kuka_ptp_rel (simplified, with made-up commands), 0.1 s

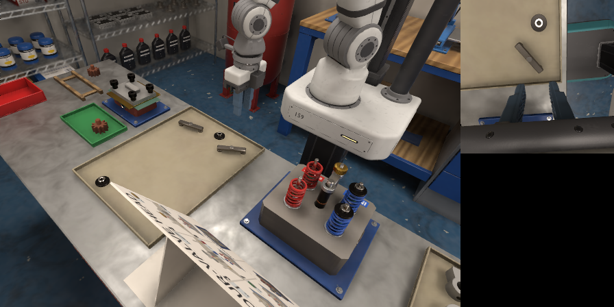R joints 29 10 144 1 26 61, 326 -145 162, 0 1 -100, -100 1 0, 32. Torso joints 544. Base. Camera 841 207 570, -59 -44 -68, -64 77 6

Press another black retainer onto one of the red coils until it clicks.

PTP_REL {A1 3.47, A2 3.24, A3 -1.34, A4 -0.05, A5 -1.91, A6 -3.42}
